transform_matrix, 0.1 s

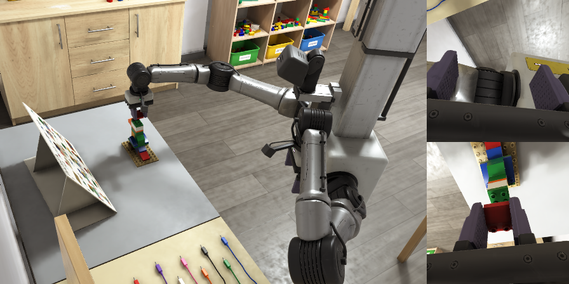R 673 -303 195, 0 0 -100, 89 47 0, 30. L 200 222 427, 1 1 -100, 1 -100 -1, 94. Base. Camera 526 1004 1182, -9 -76 -64, -99 2 11
right matrix: -0.466 0.885 -0.002 0.673 0.885 0.466 0.002 -0.303 0.003 0.000 -1.000 0.195; gripper: 0.030
left matrix: 1.000 0.009 0.006 0.200 0.009 -1.000 0.012 0.222 0.006 -0.012 -1.000 0.427; gripper: 0.094
base: 0.000 0.000 0.000

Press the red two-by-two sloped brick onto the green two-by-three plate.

right matrix: -0.505 0.863 0.002 0.674 0.863 0.505 0.000 -0.303 0.000 0.001 -1.000 0.185; gripper: 0.000
left matrix: 1.000 0.009 0.006 0.199 0.009 -1.000 0.011 0.222 0.006 -0.011 -1.000 0.427
